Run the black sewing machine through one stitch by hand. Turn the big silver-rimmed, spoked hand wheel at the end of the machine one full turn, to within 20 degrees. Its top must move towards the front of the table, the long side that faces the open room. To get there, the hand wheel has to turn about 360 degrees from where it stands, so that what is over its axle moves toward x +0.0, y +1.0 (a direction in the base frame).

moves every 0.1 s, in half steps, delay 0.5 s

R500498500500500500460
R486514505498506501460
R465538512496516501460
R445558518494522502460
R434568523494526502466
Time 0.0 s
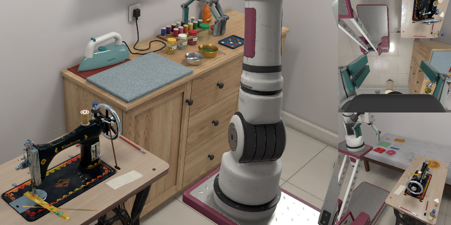C532 R532639595500600500426500567120e554565511

R432570524494530502500
R430574525492532503500
R432572524493532504500
R434572523493534504500
R435570522493536504500
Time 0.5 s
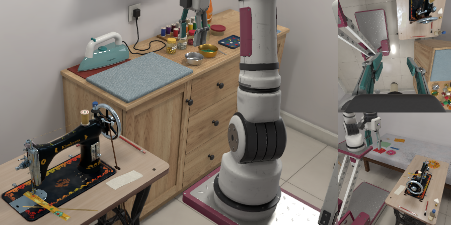C532 R525646598499600497433502574063e551567518

R437568521492536503500
R439564520492534503500
R441560520493534504500
R447556519493536504500
R452554518492536503500
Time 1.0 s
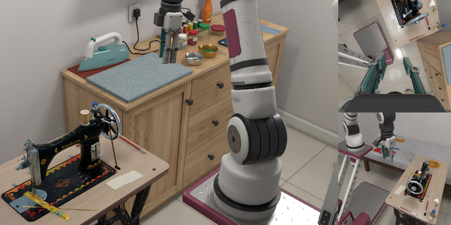C532 R505669606495599490461507592045e541577534

R453550517492534503500
R456548513493534504500
R460542512493536504500
R465538512492536503500
R468536510492534503500
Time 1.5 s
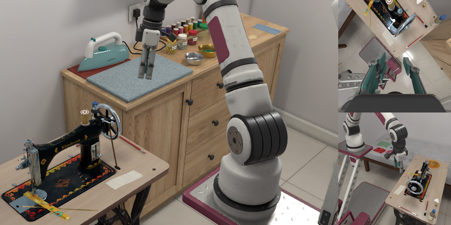C532 R490685611489598485489514598045e531589547

R470534508493534504500
R474526508493534504500
R477524506492536503500
R480522506492534503500
R483516504492530503500e502512511
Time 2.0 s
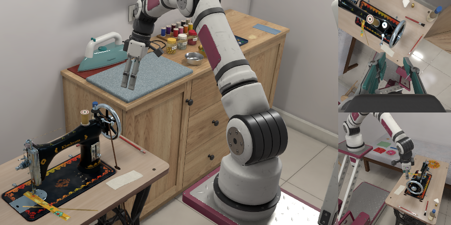C532 R478698615482597482521521595045e524601554

R491508501495522503500e504506507
Re503502501
R501498497
hold
hold
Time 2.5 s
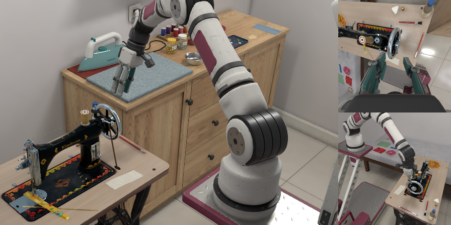C532 R470707618473595482552530580045e521608558

hold
hold
R502494496
hold
hold
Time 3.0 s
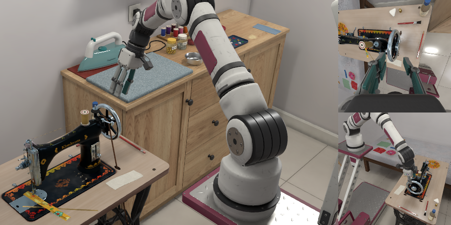C532 R470708618470594483557532576045e521608558

hold
R476500500503510493483
R450506500505520487500
R432520503510522483500
R439534510512518482500
R446550510512510485500
R458560509513504487500
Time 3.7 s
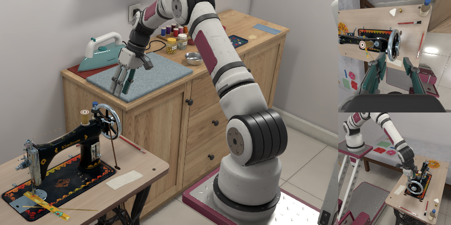C532 R470707618470594483557532576045e521608558

R478552503509502492500
R493538497
R502520496502500499500
hold
hold
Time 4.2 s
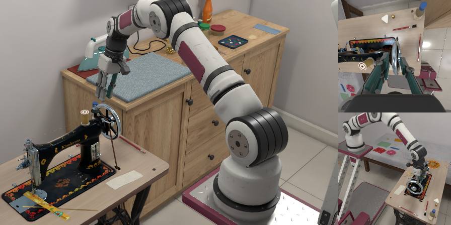C532 R455715620482598494571517568028e506618554

R502498499500500500472
hold
hold
hold
R502494496501500502500
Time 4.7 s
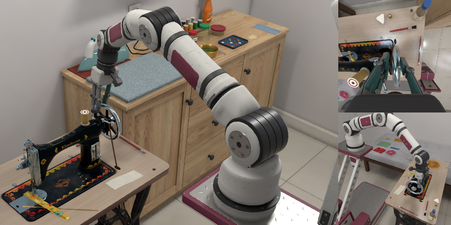C532 R451725620486599498573511568028e501624554

R511486488505498511500
R525480476510494518500
R539478464511492524500
R544486458511490524500
R549500455515488522500
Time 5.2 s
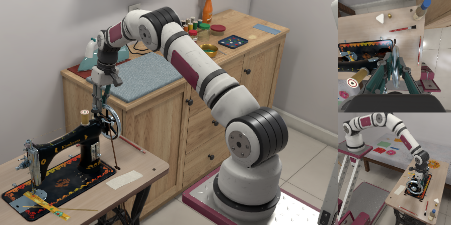C532 R452725620487599498573511568016e501624554

R547514456516484520500
R546528457518484519500
R542540459520484515500
R534546468522484514500
R525548473523486513500
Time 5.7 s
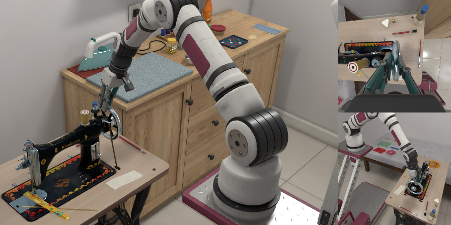C532 R457721616472596507568515572016e513607552

R517540482522490512500
R513534487517492508512
R508518490508496502500
R504506495502498499500
hold
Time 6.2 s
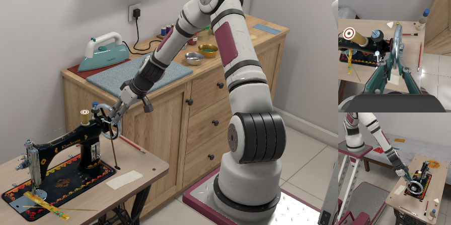C532 R468728605451584521555511583016e543606564

R503494498499500498500
R512474492492502496500
R518452490486504493500
R508436502478506488500
R492430517473510485500
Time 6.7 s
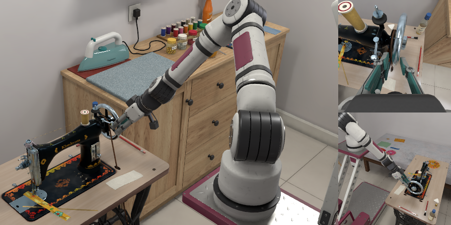C532 R471735603444577530550503587028e559620573

R471430529472512483500e359424416
R461442536473514482500e365466432
R451458545475514478500e368506451
R441478549478514474500e377544472
R436500548481514472500
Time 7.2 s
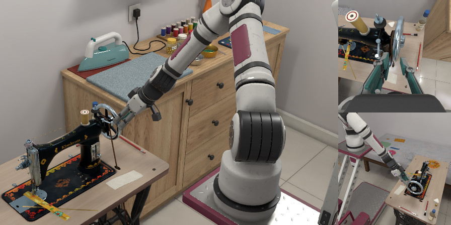C532 R473727602449583524552508585028e552606566

R440524543484512470500
R452540532488508475500
R472546516493506483500
R492536506499504491500
R497516499501500497500
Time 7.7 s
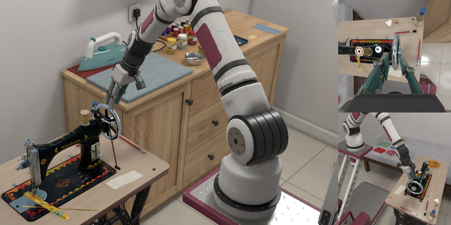C532 R464715612464593508563518576028e518601551

R501502497500500500500
R502498499
R502498499500500500472
hold
hold
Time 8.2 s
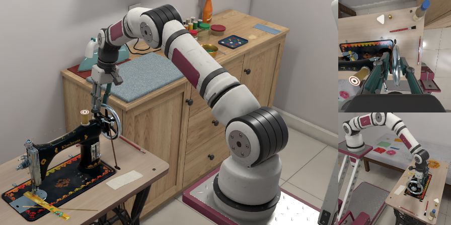C532 R452724620486599499573511568028e501623554

hold
R506492494502498506500
R518482483507496514500
R531478472512494521500
R544480461512490525500
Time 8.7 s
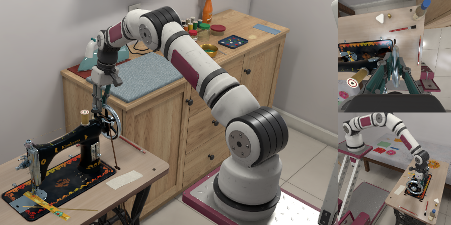C532 R452725620487599498573511568016e501624554

R547492456514488524500
R547506456515486522500
R547520456515484519500
R544532458518482517500
R537540465520484515500
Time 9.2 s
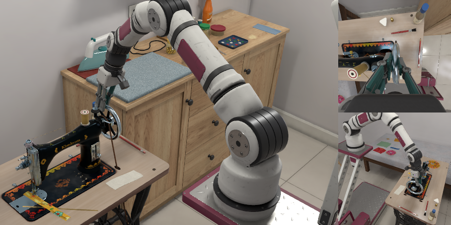C532 R456722617475597506569514571016e506614552

R530546470523486516500
R523544477525488512500
R516536484520492508500
R509524489513496505512
hold
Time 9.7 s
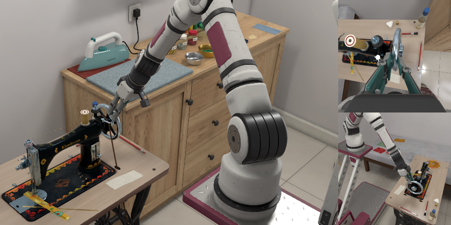C532 R467725607454587519557513581016e532602559

hold
hold
R510486493495498496500
R522462485490498492500
R524444489482498488500
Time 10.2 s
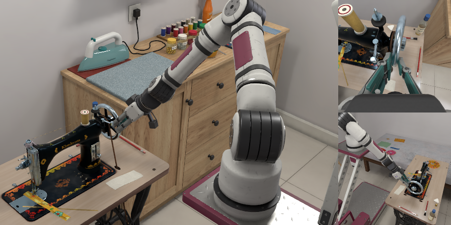C532 R470735603444577531551503586019e559619573

R514436503473496485500
R500434517469498482500
R489434529466500482500
R481444537466500482500
R480456542468502481500
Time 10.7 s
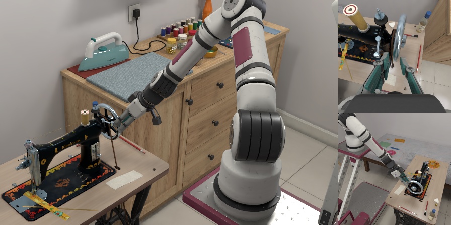C532 R474730601447581526550505587028e557613571

R479468543468504481500
R478476546470506481500
R485486534478506486500
R493494514
hold
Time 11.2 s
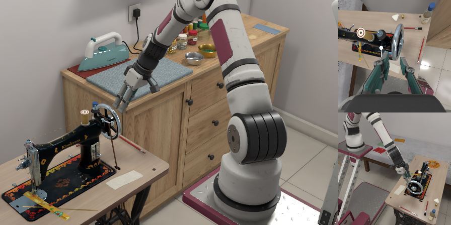C532 R472715608460592499550523583028e535597556

hold
R479496502504510495500
R456496506507520488500
R438508508509520484500
R442524515512516482500
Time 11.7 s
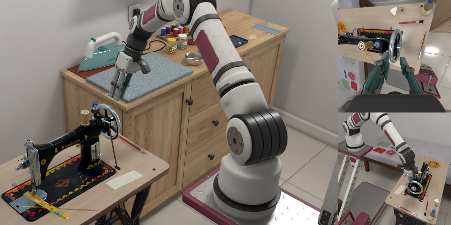C532 R468711616471594483557532576028e523609559

R450542515512512482500
R465552512510506486500
R482550505509502492500
R494538499
R499518496
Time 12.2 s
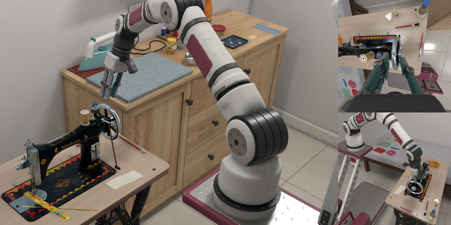C532 R460711618476597490567524570028e514612557

R502504499
hold
R502496499500500500472
hold
hold
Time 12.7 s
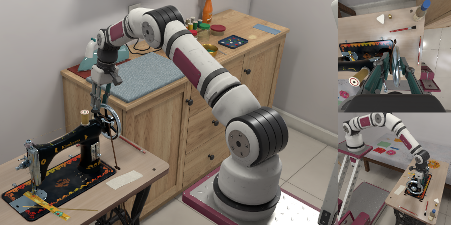C532 R452724620486599498573511568028e503623555

hold
R502496496501500502500
R509490489506498508500
R520484479510496518500
R530480470514494524500
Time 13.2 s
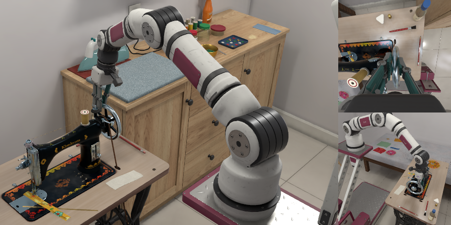C532 R452725620486599498573511568016e503624555

R539484464515492526500
R541494460517490525500
R541504460516490523500
R541514460516488520500
R541524460518486519500
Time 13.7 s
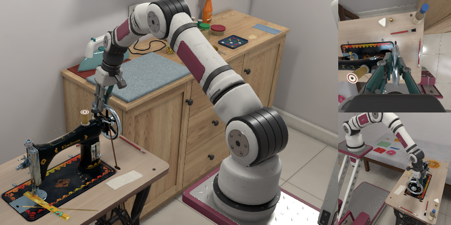C532 R453723619479598503571512569016e506616554

R536534464518486519500
R531538467521486520500
R522540475524488518500
R517542482524492518500
R512544485527492518500
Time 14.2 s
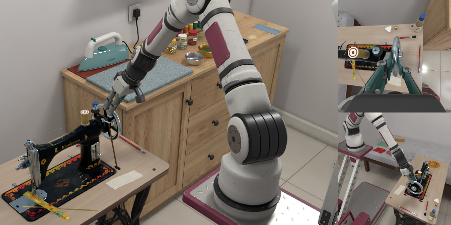C532 R463722610454586521562515577016e530602558

R507544488527492518500
R503536493522496514500
R499528496517498510500
R499516496511500505500
hold
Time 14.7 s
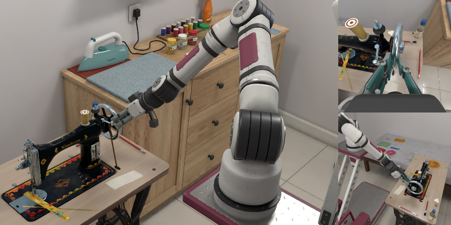C532 R470732604437570534552506585016e564621574

hold
R501500497499498498512
hold
hold
hold
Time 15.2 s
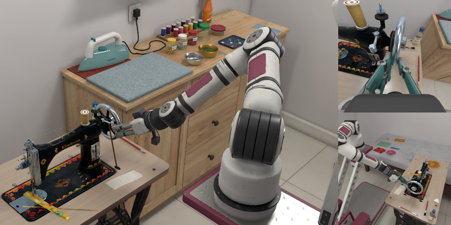C532 R471740603429556544551496586016e578645579

R505496497
R523486487
R543472481497500499520e544476487
R556460484496496501500
R559452491493494500540
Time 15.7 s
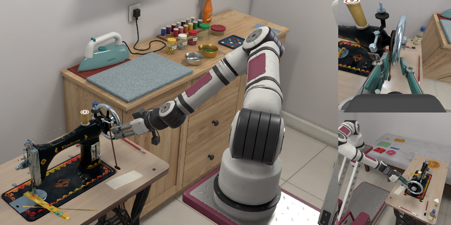C532 R471740603430557543550497587028e577645579

R555446504491492501540
R547444512489492502540e533424463
R540452516489492502537e503416469
R528462517490492500500e492430474
R523468516493494500500e491450480
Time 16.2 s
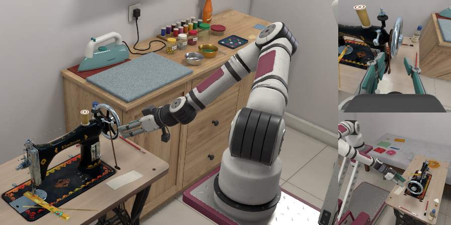C532 R481734600429558540549499587052e586640577

R514480510496496501500e494470487
Re498490497
R500498500
hold
hold
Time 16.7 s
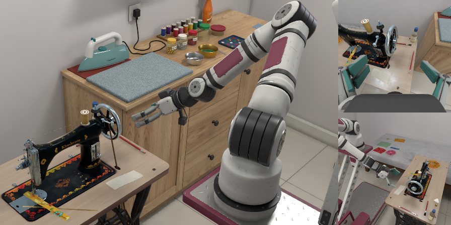C532 R492722603426560530542507590120e593621568

hold
hold
hold
hold
hold
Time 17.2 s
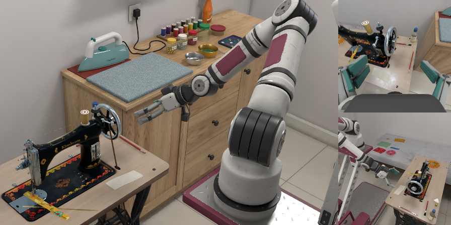C532 R493720604426561528541508591120e592617566

hold
hold
hold
hold
hold
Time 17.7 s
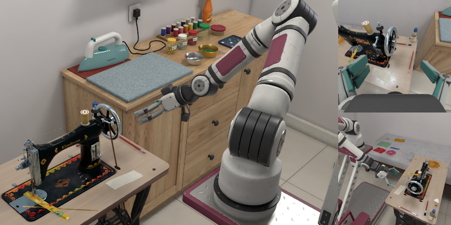C532 R493720604426561528541508591120e592617566

done
